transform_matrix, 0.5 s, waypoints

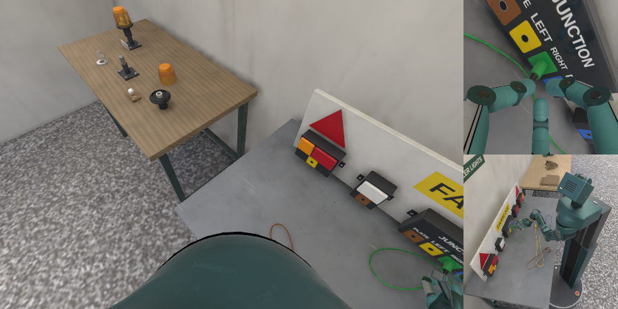R 178 -548 85, 61 -63 -49, -47 -78 42, 15, tips 0 -16 153, 14 8 152, -14 8 152. Base. Camera 103 2 700, 58 3 -81, 5 -100 0
matrix: 0.643 -0.469 0.605 0.178 0.027 -0.776 -0.630 -0.548 0.765 0.421 -0.487 0.085; gripper: 0.015; thumb: 0.000 -0.016 0.153; index: 0.014 0.008 0.152; middle: -0.014 0.008 0.152
base: 0.000 0.000 0.000

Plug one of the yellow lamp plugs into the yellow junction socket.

matrix: 0.465 -0.883 -0.055 0.087 -0.489 -0.205 -0.848 -0.489 0.738 0.421 -0.527 0.068; index: 0.014 0.009 0.153; middle: -0.015 0.008 0.153
base: 0.000 0.000 0.001
